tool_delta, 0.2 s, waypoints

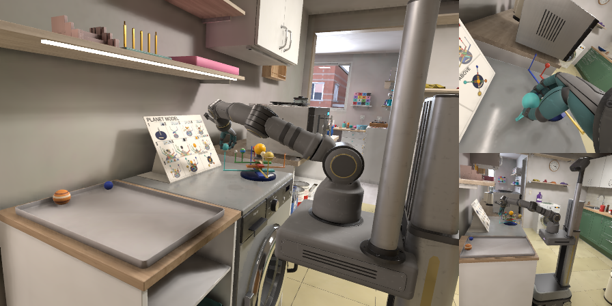R -8 208 1261, -20 94 26, 79 0 61, 26, tips 13 19 104, 18 58 105, 3 57 104. Base. Camera 348, 1 18 98, 100 -5 0

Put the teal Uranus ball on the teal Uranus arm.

R498500506500500500485t502511498i499492498m500499500 B500500500
